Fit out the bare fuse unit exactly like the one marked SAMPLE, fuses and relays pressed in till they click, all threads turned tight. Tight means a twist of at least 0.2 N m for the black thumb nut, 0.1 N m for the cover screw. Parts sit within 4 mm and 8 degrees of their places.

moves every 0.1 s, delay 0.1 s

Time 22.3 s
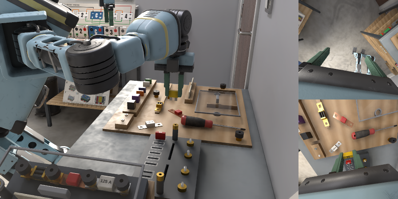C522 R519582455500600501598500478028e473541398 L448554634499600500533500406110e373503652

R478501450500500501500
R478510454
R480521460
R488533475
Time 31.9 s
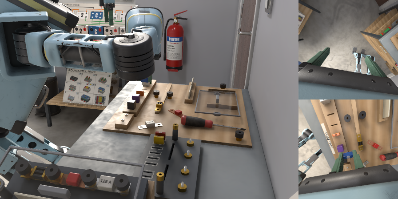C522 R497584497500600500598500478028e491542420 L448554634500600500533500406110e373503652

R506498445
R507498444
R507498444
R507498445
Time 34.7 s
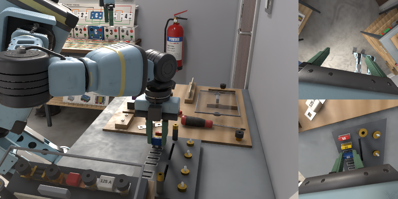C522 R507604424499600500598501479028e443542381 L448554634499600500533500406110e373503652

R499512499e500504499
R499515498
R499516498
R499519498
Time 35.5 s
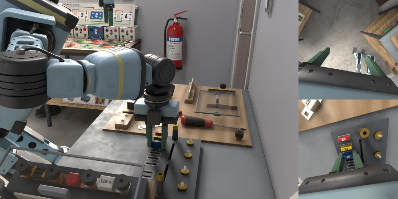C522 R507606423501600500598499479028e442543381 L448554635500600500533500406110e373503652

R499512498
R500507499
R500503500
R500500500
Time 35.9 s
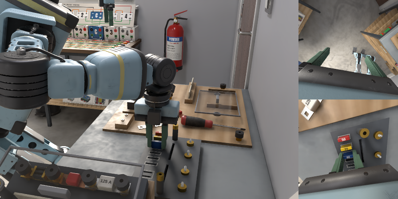C522 R507606423500600500598500479028e443543381 L448554635499600500533500406110e373503652

hold
hold
R500500500500500500510
R500500500500500500508
hold
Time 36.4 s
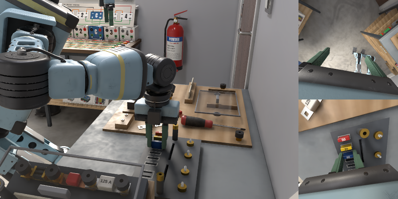C522 R507606424500600500598500479036e443543381 L448554634499600500533500406110e373503652

hold
R500497501
R500484501
R500470502
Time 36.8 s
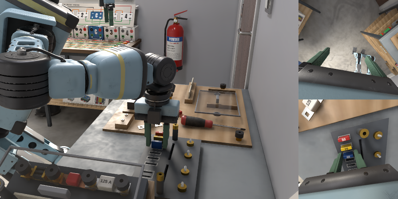C522 R507605424500600500598500479036e443543381 L448554634499600500533500406110e373503652

R499460509
R497460520
R494473535
R492488548
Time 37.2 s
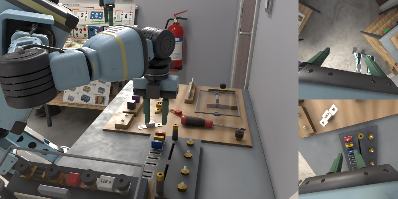C522 R506589430500600500598500479036e445542381 L448554634499600500533500406110e373503652

R492497555e535502515
R491502556e537500518 Le500498500
R491504556
R491504555
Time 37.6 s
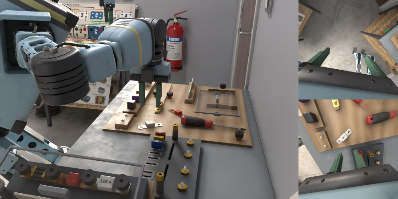C522 R502588453500600499598500479036e458543387 L448554634499600500533500406110e373503652

R491504555
R491504555
R492504555
R493504556e538500544
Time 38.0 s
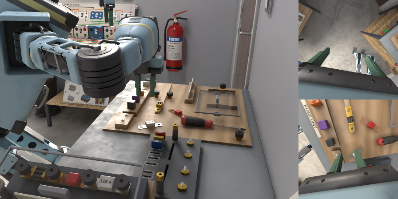C522 R497589477500600499598500479036e476545401 L448554634499600500533500406110e373503652

R494504556
R496503556
R498504555
R499504555
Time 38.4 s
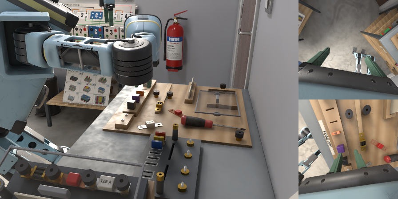C522 R495591501500600499598500479036e492545422 L448554634499600500533500406110e373503652

R501504556e518499554
R503504556
R505503555
R506503554
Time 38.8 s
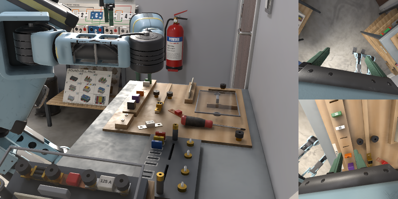C522 R495592526499600499598500479036e500546446 L448554634499600500533500406110e373503652

R508503550
R508503543
R507503533
R506502522
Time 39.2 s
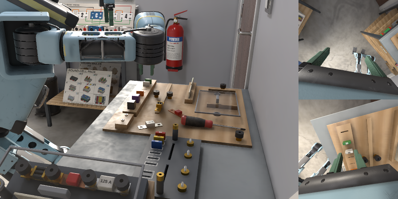C522 R498594546499600499598500479036e501546468 L448554635499600500533500406110e373503652

R503501511
hold
hold
hold
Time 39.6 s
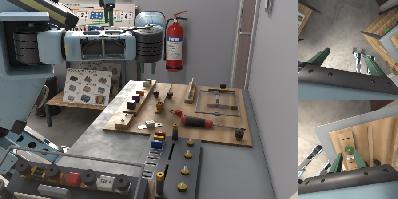C522 R499594551500600499598500479036e500546474 L448554634499600500533500406110e373503652

hold
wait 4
R501509500500498500504
R501518500
R501521500500499500500
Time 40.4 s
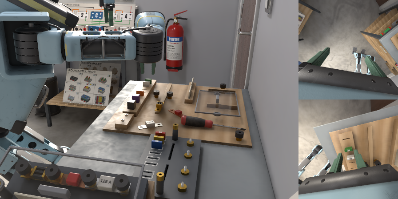C522 R499595551500600500598500480036e500547474 L448554634499600500533500406110e373503652

R501519500501499500500
R500515499
R500510499
hold
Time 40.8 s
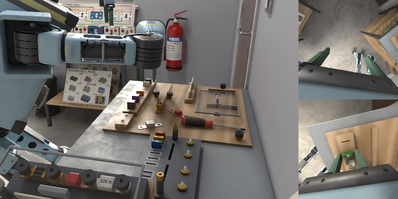C522 R499604551500600500598501481040e500551473 L448554634499600500533500406110e373503652

hold
R500500500
hold
R500500500500500500460
hold
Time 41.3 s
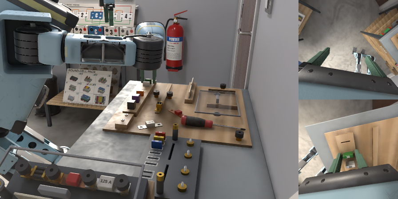C522 R499605551500600501598501481040e500552473 L448554634499600500533500406110e373503652

hold
hold
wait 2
R500485500
R500468499
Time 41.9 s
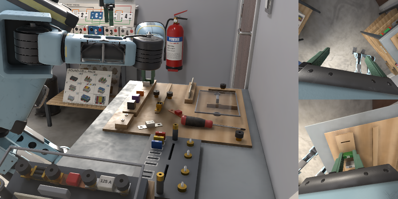C522 R499605551500600501598501481028e500552473 L448554634499600500533500406110e373503652

R503459490
R508461479
R514471465
R518484453e501490456
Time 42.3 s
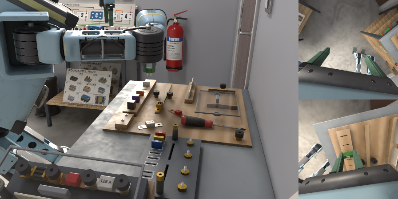C522 R501589546500600501598500481028e500544469 L448554635499600500533500406110e373503652

R519493448
R519496448
R519498448499501500500
R519498447
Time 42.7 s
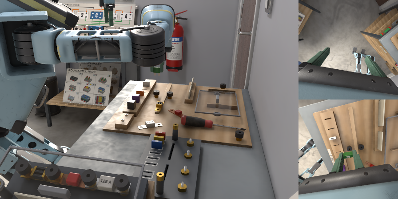C522 R509585525500600501598500481028e500542449 L448554634499600500533500406110e373503652

R517499446
R514499446
R510498446
R508498445
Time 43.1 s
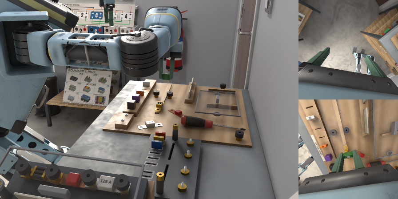C522 R517584502500600501598500481028e495543428 L448554634499600500533500406110e373503652

R504498444e474497456
R501498444500501501500
R497498445
R494499445
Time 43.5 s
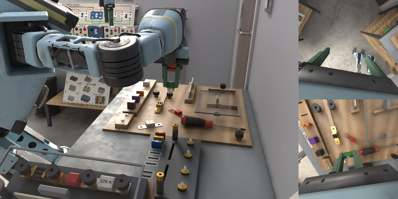C522 R519583477500600501598500480028e484542410 L448554634499600500533500406110e373503652

R490499445
R488498445
R486498446
R484499447
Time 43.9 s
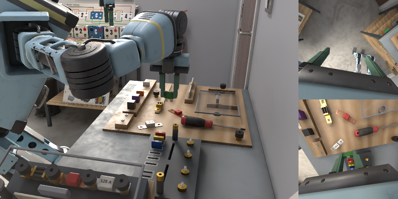C522 R516582453500600501598501480028e468543394 L448554634499600500533500406110e373503652

R484500447500501500500
R484502447
R485510449
R487520456
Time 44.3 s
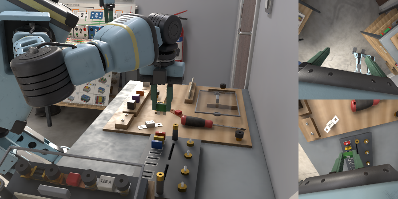C522 R509583430500600501598500479028e449542383 L448554634499600500533500406110e373503652

R492531473e478502493
R498538490e492503498
R500533499e500503500
R500524500
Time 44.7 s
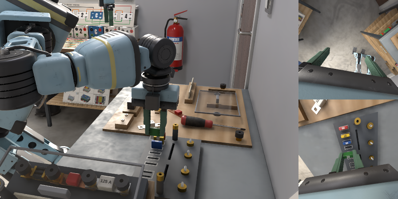C522 R506595417499600501598501479028e438542379 L448554634499600500533500406110e373503652

R500512500
hold
hold
hold
hold
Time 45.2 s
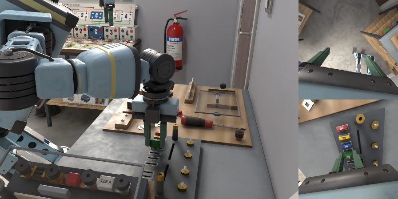C522 R506601417500600501598501479028e438542379 L448554634499600500533500406110e373503652

hold
R500501500
R500503501500501501500
R500505501
R500506500
R500507499
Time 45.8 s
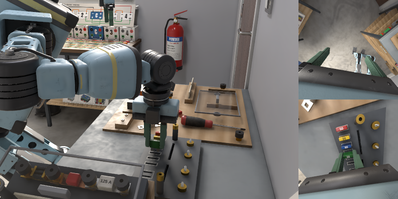C522 R506602418499600501598501478028e439543379 L448554634499600500533500406110e373503652

R499509499
R499513498
R499517498
R498521497
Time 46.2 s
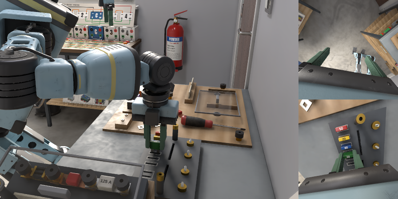C522 R506603418500600501598500478028e438542379 L448554635500600500533500406110e373503652

R498524497
R498526497
R498528496
hold
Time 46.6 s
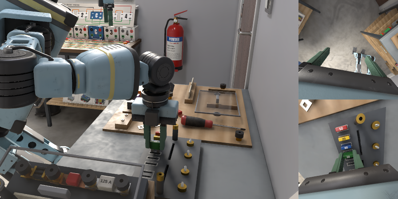C522 R506603418501600502598500478028e438542379 L447554635500600500533500406110e373503652

R498525497
R499520498
R499515499
R500511499
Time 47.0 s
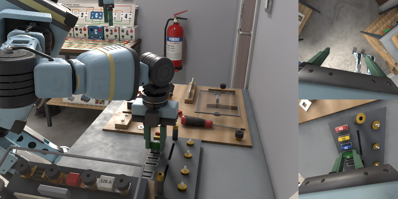C522 R506604418500600501597500478028e438542379 L448554635500600500533500406110e373503652

R500508500
hold
hold
hold
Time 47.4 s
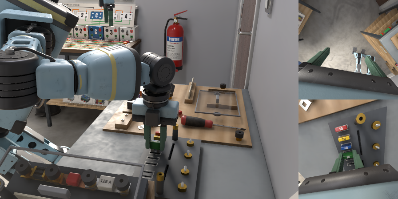C522 R506603418500600501598500478028e439542379 L448554635500600500533500406110e373503652

R499513499
R499519498
R498525497
R498531497
R498534496
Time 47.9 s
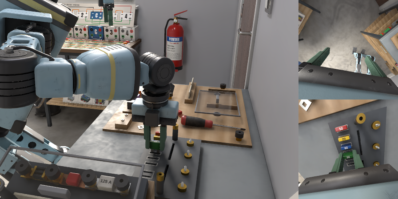C522 R506604418500600501598500478028e438542379 L447554635500600500533500406110e373503652

R503503498500500500500
R503502498
hold
hold
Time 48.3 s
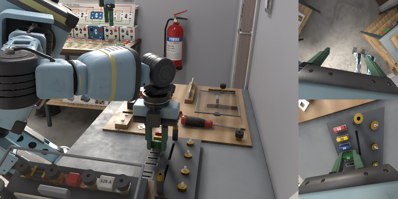C522 R507605417501600502597500478028e438542379 L449554634499600500533500406110e373503652

hold
R500495500
R500489500
R500490500
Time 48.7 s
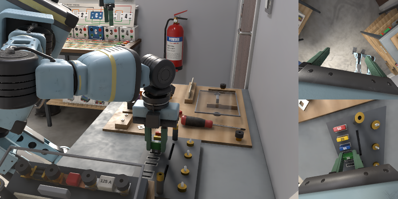C522 R506604417501600501598500478028e438542379 L448554634499600500533500406110e373503652

hold
hold
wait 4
R499501500500500501500
R498503499500499502500
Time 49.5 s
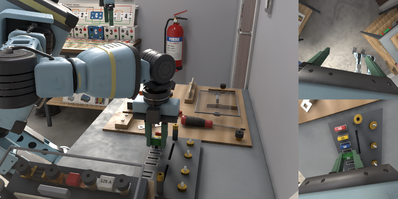C522 R506601417501600501598500478028e438542379 L448554634499600500533500406110e373503652

R497504499
R498505500
R499506500
R500506500
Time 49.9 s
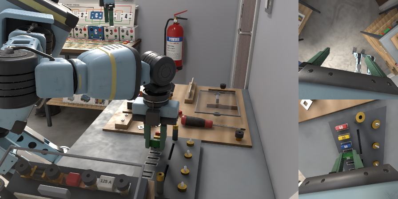C522 R505603417499600501598501479028e438542379 L448554634499600500533500406110e373503652

R501506500
R500506500
R500506499499500500500
R499506500
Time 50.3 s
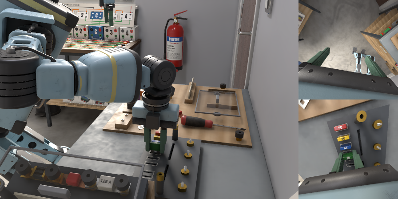C522 R506605417499600501598501479028e438542379 L448554635499600500533500406110e373503652

R500500500
hold
hold
hold
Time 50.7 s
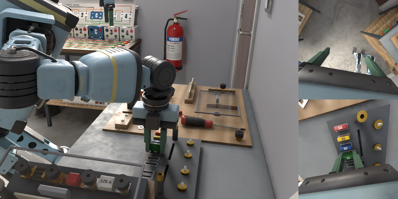C522 R506606417499600501598501479028e439542379 L448554634499600500533500406110e373503652

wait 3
R500502500
R500504500
hold
hold
